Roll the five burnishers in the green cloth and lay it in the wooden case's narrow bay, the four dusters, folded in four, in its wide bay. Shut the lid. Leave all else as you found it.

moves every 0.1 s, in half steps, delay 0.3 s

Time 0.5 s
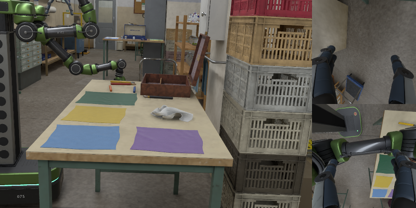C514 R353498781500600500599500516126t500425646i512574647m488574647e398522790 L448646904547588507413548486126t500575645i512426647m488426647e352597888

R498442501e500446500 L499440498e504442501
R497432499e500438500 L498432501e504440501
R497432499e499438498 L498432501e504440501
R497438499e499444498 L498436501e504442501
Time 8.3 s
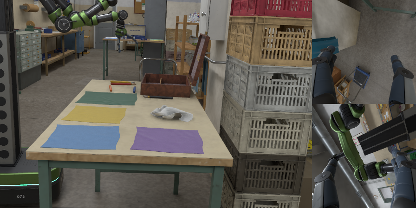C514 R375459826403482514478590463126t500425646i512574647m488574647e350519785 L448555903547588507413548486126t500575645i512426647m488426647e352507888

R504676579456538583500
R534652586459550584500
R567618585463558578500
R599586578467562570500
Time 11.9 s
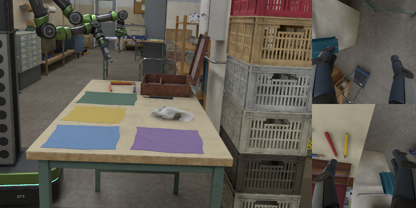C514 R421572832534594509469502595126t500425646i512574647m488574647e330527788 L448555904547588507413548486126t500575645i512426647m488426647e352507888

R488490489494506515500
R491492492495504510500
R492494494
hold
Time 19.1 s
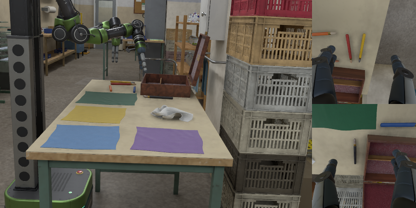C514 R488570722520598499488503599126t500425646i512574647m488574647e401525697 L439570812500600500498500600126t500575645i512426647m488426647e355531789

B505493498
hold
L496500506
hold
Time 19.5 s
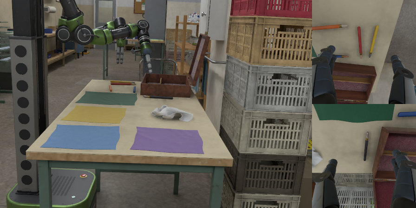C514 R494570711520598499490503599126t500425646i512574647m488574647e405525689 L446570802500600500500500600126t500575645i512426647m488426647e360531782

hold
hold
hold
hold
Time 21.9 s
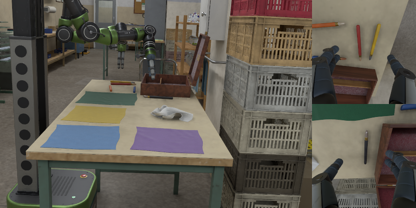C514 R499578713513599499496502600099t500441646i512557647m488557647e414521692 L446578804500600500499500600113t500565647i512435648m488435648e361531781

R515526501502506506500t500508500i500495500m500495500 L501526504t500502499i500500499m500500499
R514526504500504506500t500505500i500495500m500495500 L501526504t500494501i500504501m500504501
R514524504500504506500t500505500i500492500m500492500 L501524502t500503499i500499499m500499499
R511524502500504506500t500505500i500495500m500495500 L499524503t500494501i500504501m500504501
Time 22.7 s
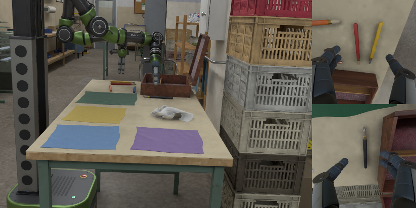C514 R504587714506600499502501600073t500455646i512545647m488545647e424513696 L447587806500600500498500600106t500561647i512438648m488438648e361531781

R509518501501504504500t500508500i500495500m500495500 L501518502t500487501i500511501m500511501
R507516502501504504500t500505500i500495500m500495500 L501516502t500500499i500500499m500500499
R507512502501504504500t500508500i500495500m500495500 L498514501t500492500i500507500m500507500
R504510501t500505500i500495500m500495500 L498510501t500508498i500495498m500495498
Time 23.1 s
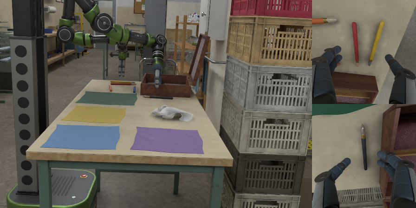C514 R506591714503600500504500600060t500461646i512538647m488538647e430509698 L448591806500600500497500600099t500557647i512441648m488441648e362531781

R504508499501502502500t500505500i500495500m500495500 L500508500
Rt500504500i500495500m500495500 Li500495499m500495499
Rt500504499i500498499m500498499
Rt500515496i500489498m500489498 L497500499
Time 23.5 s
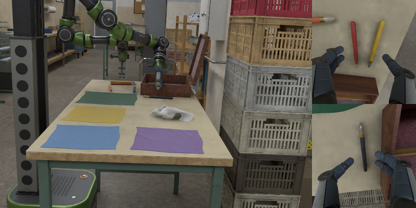C514 R507593715501600500506500600048t500468646i512533647m488533647e435504699 L448593806500600500497500600099t500558646i512442647m488442647e362531781

Rt500505498i500496499m500496499 Lt500501500
Rt500513497i500489498m500489498
Rt500493502i500503501m500503501
R497498499503500501500i500503501m500503501 L497500499500498500500t500498500i500502500m500502500
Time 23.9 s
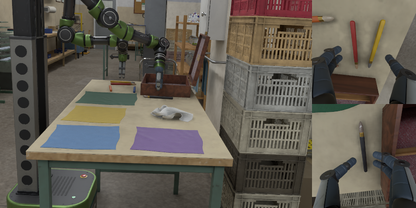C514 R507594715500600500507500600030t500478643i512525645m488525645e436503700 L448594806500600500497500600104t500561646i512440647m488440647e362531781

R499498496506500500500 Lt500493501i500506501m500506501
R498500494509500501500t500497501i500502501m500502501 Lt500497500i500503500m500503500
R497500492511500501500 L499500498t500487501i500510501m500510501
R497500492511500501500 Lt500502499i500498499m500498499
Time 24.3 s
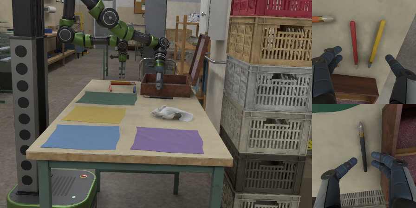C514 R507594715500600501507499600036t500473645i512526646m488526646e436503699 L448594806500600500496500600101t500559646i512442647m488442647e362531781

hold
Li500495499m500495499
hold
hold
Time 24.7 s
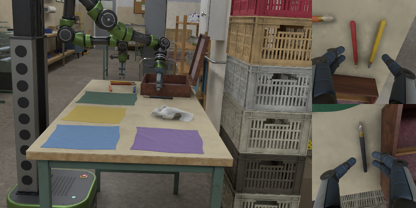C514 R507594714500600507507493600038t500472645i512527647m488527647e434506697 L448594806500600500496500600094t500556646i512444647m488444647e363531781

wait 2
L497500499
R497500499
R497502499 L497502499
R497502499e503502501 L497504499
R497504499e503506501 L497504499
R497504499e502508499 L497506499
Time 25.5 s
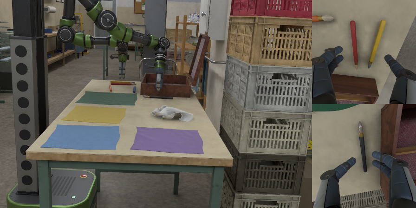C514 R507594714500600507507493600038t500472645i512527647m488527647e434506697 L448594806500600500496500600099t500559645i512442646m488442646e363531781

R497506499e503506501 L497506499
R497506497e503506501 L497506499
R497508497e503506501 L497508499
R497508499e503508501 L499508498
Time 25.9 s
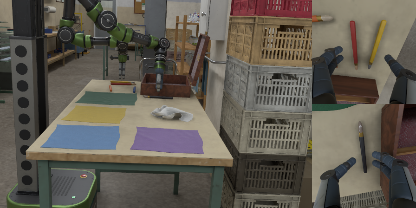C514 R507595714500600507507493600038t500472645i512527647m488527647e434507697 L448595806500600500496500600099t500559645i512442646m488442646e363533781

R497510499e503508501 L499510498
R497510499e503510501 L500510500
R497510499e503510501 L498510501
R497510499e503510501 L498512501
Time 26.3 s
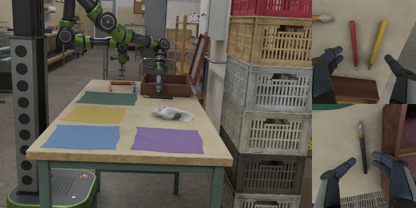C514 R507596714500600507507493600038t500472645i512527647m488527647e434509697 L448597806500600500496500600099t500559645i512442646m488442646e363534781

R497512499e503510501 L497512499
R497512499e504510501 L497512499
R497512499e504510501 L497512499
R497512499e503510501 L499512498
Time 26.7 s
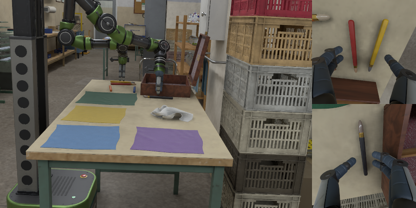C514 R507598714500600507507493600038t500472645i512527647m488527647e434511697 L448599806500600500496500600099t500559645i512442646m488442646e363536781

R497512499e503512501 L499514498
R497512499e503512501 L499514498
R497512499e503512501 L497512499
R497512499e503510501 L497512499
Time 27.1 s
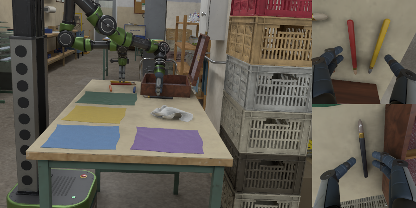C514 R507601714500600507507493600038t500472645i512527647m488527647e434513697 L448601806500600500496500600099t500559645i512442646m488442646e363538781

R497512499e504510501 L497512499
R497512499e504510501 L497512499
R497510499e503510501 L497512499
R497510499e503508501 L497510499
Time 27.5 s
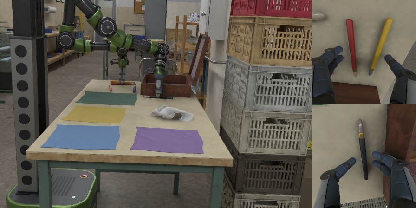C514 R507603714500600507507493600038t500472645i512527647m488527647e434515697 L448603806500600500496500600099t500559645i512442646m488442646e363541781

R497508499e503508501 L497510499
R497508497e503508501 L497508499
R497508499e503508501 L499508498
R497498499e503496501 L497498499e503500501
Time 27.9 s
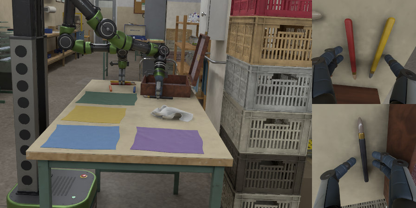C514 R507605714500600507507493600038t500472645i512527647m488527647e434517697 L448605806500600500496500600099t500559645i512442646m488442646e363543781

hold
hold
hold
hold
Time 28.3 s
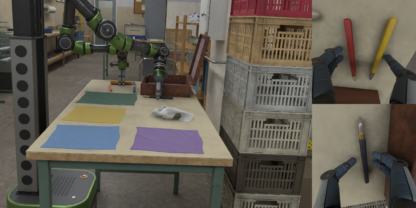C514 R507606714500600507507493600037t500473645i512527647m488527647e434518697 L448606806500600500496500600099t500559645i512442646m488442646e362543781

Rt500501500i500498500m500498500 Lt500498500i500502500m500502500
R497498499498500501500t500503499 Lt500496501i500504501m500504501
Rt500506499i500495499m500495499 Lt500496500i500504500m500504500
R498498501497500499500t500506499i500495499m500495499
R498498501497500499500t500507498i500494498m500494498 Lt500494500i500505500m500505500
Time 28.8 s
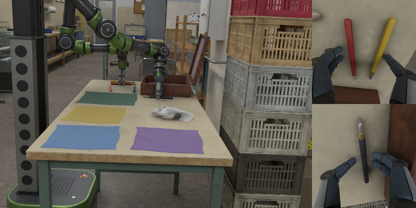C514 R507605714500600507507493600036t500473645i512526647m488526647e434518697 L448606806500600500496500600097t500557645i512444646m488444646e362543781

R498498501497500499500t500501501i500498501m500498501 Li500505500m500505500
R498498501496500499500t500502501i500497501m500497501 Lt500495500i500506500m500506500
Rt500501502i500497501m500497501 Lt500498500i500502500m500502500
Rt500503501i500495500m500495500 Lt500494500i500505500m500505500
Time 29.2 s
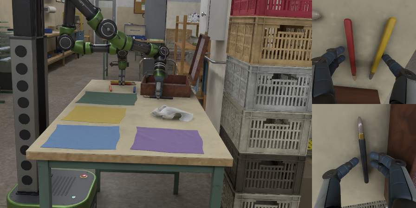C514 R507606714500600505507495600023t500480644i512520646m488520646e434517697 L448606806500600500496500600086t500552646i512449646m488449646e362543781

R497500499497502499500t500502499i500498499m500498499 Lt500499500i500501500m500501500
Rt500506498i500495499m500495499 Lt500496500i500504500m500504500
Rt500502500i500499500m500499500 Lt500498500
Rt500504499i500497499m500497499 Lt500496500i500503500m500503500
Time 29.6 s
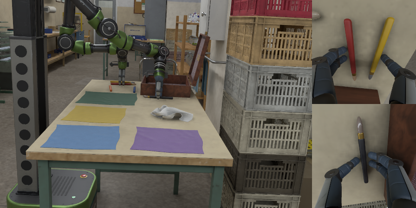C514 R508606714500600504507496600018t500482646i512517646m488517646e435516698 L448606806500600500496500600077t500547646i512453646m488453646e362543781

Rt500500501i500499501m500499501 Li500503500m500503500
Rt500501500i500499500m500499500 Lt500497500
Rt500503499i500497499m500497499 Lt500494500i500506500m500505500
Rt500507497i500495498m500495498 Lt500498500i500502500m500502500
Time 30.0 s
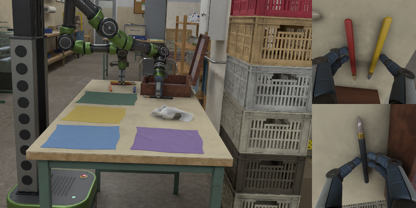C514 R508606714501600503507497600013t500485645i512515646m488515646e435516699 L448606806500600500496500600072t500545646i512456646m488456646e362543781

Lt500495499i500504500m500504500
Ri500495499m500495499 Lt500499500i500501500m500501500
Lt500495500i500504500m500504500
Lt500499500i500501500m500501500
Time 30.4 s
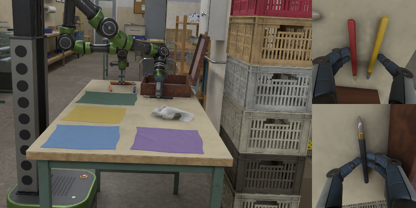C514 R508606714501600503507497600010t500486644i512514646m488514646e435516699 L448606806500600500496500600064t500541645i512459646m488459646e362543781

Ri500495498m500495498 Lt500495500i500503500m500504500
Rm500494498 Lt500499500m500502500
Lt500497500i500503500m500503500
Lt500499500i500503500m500503500
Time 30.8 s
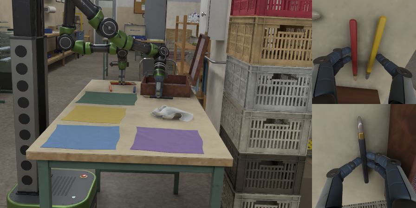C514 R508606714501600503507497600010t500486644i512514646m488514646e435516699 L448606806500600500496500600059t500537645i512461646m488462646e362543781

Lt500497500i500502500m500502500
Lt500493499i500504500m500505500
Lt500498500i500501500m500501500
Lt500496499i500504499m500504499
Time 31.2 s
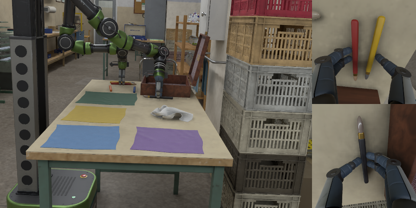C514 R508606714501600503507497600010t500486644i512513646m488513646e435516699 L448606806500600500496500600054t500535645i512464647m488465647e362543781

Lt500498500i500505500m500505500
hold
Lt500501501i500500501m500500501
Lt500497500i500502500m500502500
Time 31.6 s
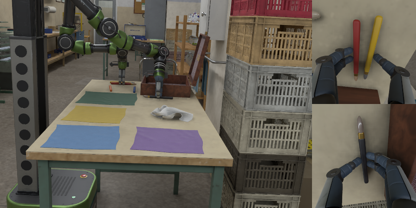C514 R508606714501600503507497600010t500486644i512513646m488513646e435516699 L448606806500600500496500600046t500530645i512468646m488468646e362543781

Lt500498500i500503500m500503500
Li500502500m500502500
Lt500495499i500505499m500505499
Lt500499500i500501500m500501500
Lt500497499i500503499m500503499
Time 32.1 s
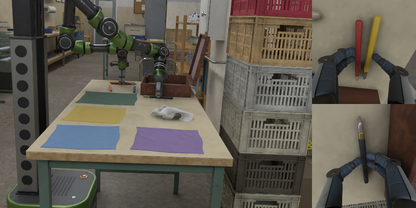C514 R508606714501600503507497600010t500486644i512513646m488513646e435516699 L448606806500600500496500600040t500528645i512471647m488472647e362543781

Lt500501501i500501501m500501501
Lt500498500i500502500m500502500
Lt500499501i500502501m500502501
Lt500498500i500502500m500502500
Lt500495499i500504499m500504499
Lt500499500i500502500m500502500
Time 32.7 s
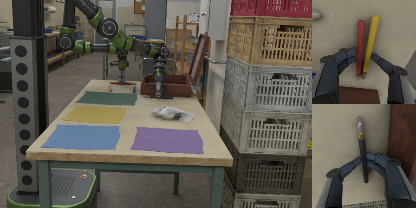C514 R508606714501600503507497600010t500486644i512513646m488513646e435516699 L448606806500600500496500600033t500525645i512475647m488475647e362543781

Lt500496499i500504499m500504499
Lt500497500i500504500m500504500
Lt500497500i500504500m500504500
Lt500499500i500501500m500501500
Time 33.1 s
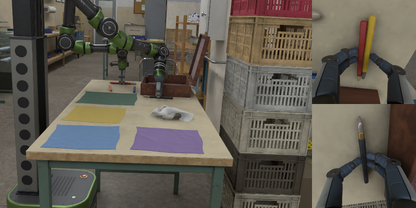C514 R508606714501600503507497600010t500486644i512513646m488513646e435516699 L448606806500600500496500600026t500522645i512479646m488478646e362543781

Lt500496499i500503499m500504499
Lt500493497i500505498m500505498
hold
Lt500492498i500506499m500507498
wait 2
Lt500493498i500506498
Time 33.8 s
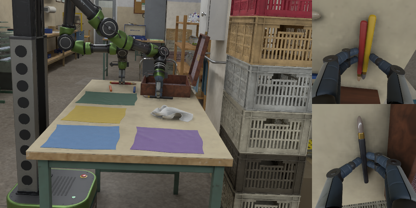C514 R508606714501600503507497600010t500486644i512513646m488513646e435516699 L448606806500600500496500600024t500520644i512480646m488479646e362543781

hold
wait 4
Rt500505499i500494498
hold
hold
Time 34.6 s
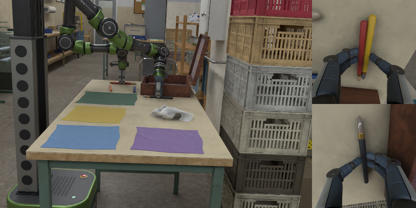C514 R508606714501600503507497600010t500486644i512513646m488513646e435516699 L448606806500600500496500600024t500521645i512480646m488480646e362543781

hold
hold
hold
hold
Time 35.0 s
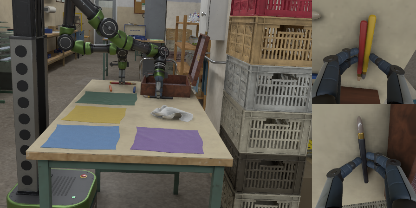C514 R508606714501600503507497600010t500486645i512513646m488513646e435516699 L448606806500600500496500600024t500521645i512480646m488480646e362543781

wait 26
Lt500495499i500504499m500504499
Lt500493498i500505499m500505499
Lm500506499
Lt500492497i500506498
Lm500507498
hold
Lt500493498
hold
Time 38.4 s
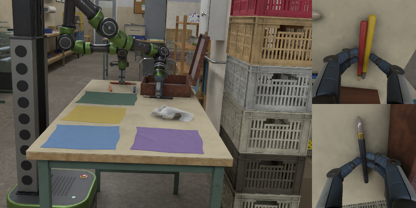C514 R508606714501600503507497600010t500486645i512513646m488513646e435516699 L448606806500600500496500600024t500520645i512480646m488479647e362543781

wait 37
Rt500507498i500495499
hold
hold
hold
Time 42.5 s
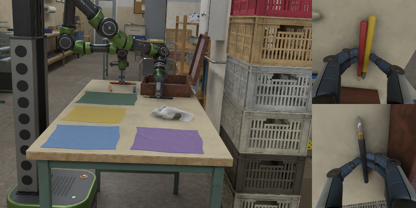C514 R508606714501600503507497600010t500486645i512513646m488513646e435516699 L448606806500600500496500600024t500520645i512480646m488480647e362543781

hold
Lt500495499i500504499m500505499
Lt500493498i500506498m500506498
Lm500507498
hold
Lt500492498
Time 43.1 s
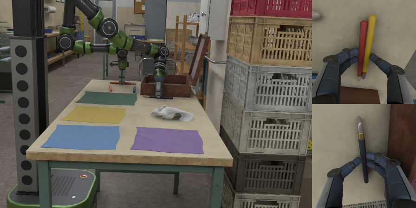C514 R508606714501600503507497600010t500486645i512513646m488513646e435515699 L448606806500600500496500600024t500521645i512480646m488480646e362543781

hold
hold
hold
hold
hold
hold
hold
hold
hold
hold
hold
hold
Li500506499
hold
hold
Li500506498
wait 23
Ri500494497
hold
hold
hold
hold
hold
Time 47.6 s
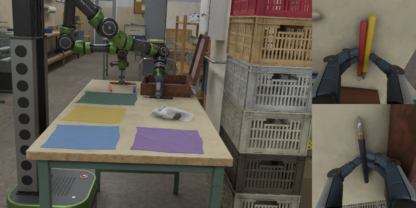C514 R508606714501600503507497600010t500486645i512513646m488513646e435515699 L448606806500600500496500600024t500521645i512480646m488480646e362543781

hold
hold
hold
hold
hold
hold
hold
Lt500492497
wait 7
R496492499t500508497i500494498 L497494499t500492497
R495486498498498501500m500494498 L498488501t500491497i500507498
R494480496 L498480501
R494476496498498501500 L496476501m500508498
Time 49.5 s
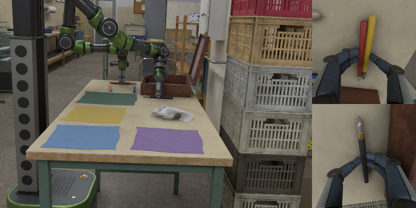C514 R508606714501600503507497600010t500486645i512513646m488513646e435516698 L448606806500600500496500600024t500520645i512480646m488480646e362543781

R492472496498498501500 L496474501
R490472497498498501500 L494472502
R488474496496498501500 L495472504
R485476494 L495474504
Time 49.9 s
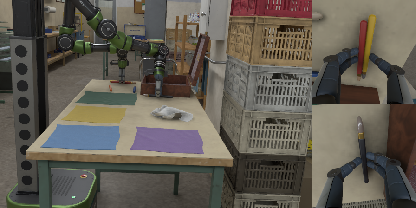C514 R507603714500600502507498600010t500486645i512513646m488513646e433518698 L448603807500600500496500600023t500520645i512480646m488480647e362543781

R479478494498496501500 L496478506
R470482493498494501500 L494480506
R457482491500494500500 L492480509500502500500
R441484488500492500500 L489480512t500492498
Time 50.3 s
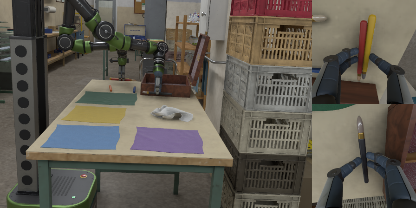C514 R505599713500600500505500600010t500486645i512513646m488513646e429521697 L447599807500600500496500600023t500520645i512480646m488480647e362543781

R427484485500492500500 L488480515500504500500
R418484484500492500500 L487482517500506500500
R411486482500490500500 L488482521500506500500
R409488482500490500500 L487482524500508500500
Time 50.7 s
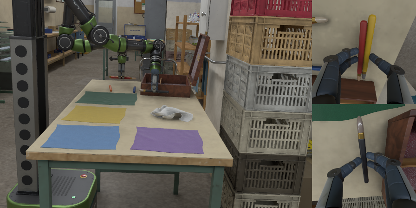C514 R499596712500600500502500600010t500486645i512513646m488513646e420529693 L446596809500600500497500600024t500520645i512480646m488480647e361543780

R410488484500488500500 L488482525502508499500
R414490485500488500500 L486482528502508499500
R425492485500486500500 L484482529502510499500
R436494486500486500500 L483482531500510500500
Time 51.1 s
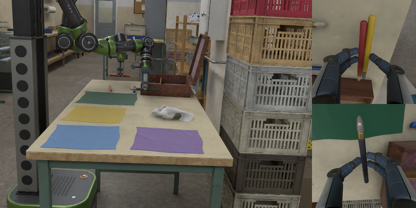C514 R485594710500600500496500600010t500486645i512513646m488513646e405537688 L444593813500600500501500600024t500521645i512480646m488480647e359542779

R447496488500484500500 L481484532500510500500
R456498490499482503500 L484484533500510500500
R461500492501476502500 L484484533500510500500
R466500493500472500500 L482486534500512500500
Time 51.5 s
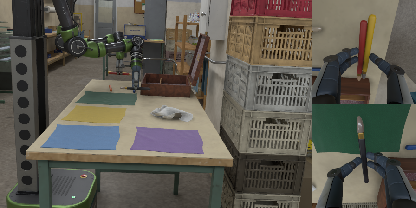C514 R473593708500600500489500599010t500486645i512513646m488513646e394541683 L442591818500600500506500600024t500521645i512480646m488480647e358542778

R465500491500468500500 L482486534502512499500
R467500490500464500500 L482486534502512499500
R469500490500460500500 L482486534502510499500m500508497
R469500490500458500500 L481486532500510500500
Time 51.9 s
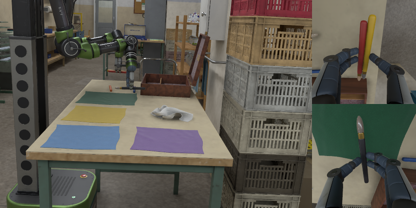C514 R467593707500600500476500597010t500486645i512513646m488513646e388542680 L440589823500600500512500599024t500521645i512480646m488480647e357542776

R471500491500454500500 L483488531500510500500
R471500491500452500500 L485490530500510500500t500491497
R472500493500450500500 L484490529500510500500m500507498
R471500491500450500500 L486490526500510500500
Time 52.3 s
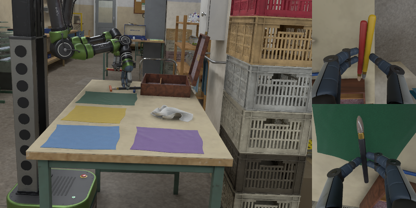C514 R462593705500600500455500589010t500486645i512513646m488513646e380543676 L437587829500600500518500598023t500521645i512480646m488480646e357542774

R474500492502448499500 L485492524502508499500
R476500491502448499500 L487494524502508499500
R478502491501448497500 L488494521502506499500
R478502491499450498500 L491494516500506500500
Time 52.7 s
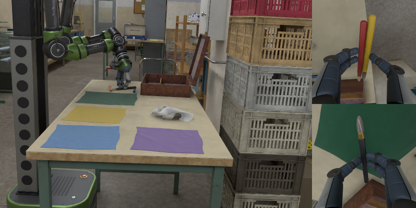C514 R458593704499600500432500573010t500486645i512513646m488513646e373544671 L435585833500600500523500597023t500520645i512480646m488480646e358542772

R480502492499452498500 L493496511
R481500494500454500500
R483502493500456500500
R483502493502458499500
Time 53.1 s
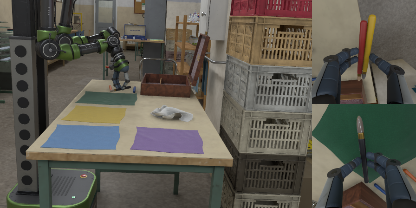C514 R455594703500600500414500551010t500486645i512513646m488513646e365543667 L434585837500600500527500596023t500520645i512480646m488480646e359542771

R485504493502460499500
R485502494502464499500
R488502496500468500500
R490502497500474500500
